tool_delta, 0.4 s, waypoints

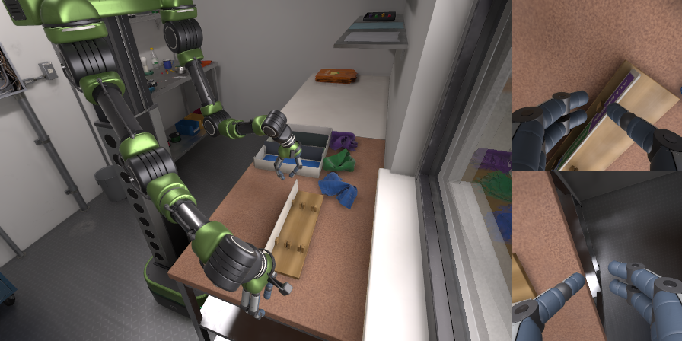R -25 626 352, 3 100 -3, -55 -1 -83, 26, tips 0 -22 146, 12 21 146, -12 21 146. L 85 636 884, -11 99 -1, 99 11 11, 20, tips 0 19 145, 12 -18 147, -12 -18 147. Base. Camera 768, -4 57 82, 100 6 0

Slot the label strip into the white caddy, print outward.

R500500500500500500501t500500501i500500501m500500501 L352456530499505557501t500500500i500501500m500501500 B500500500
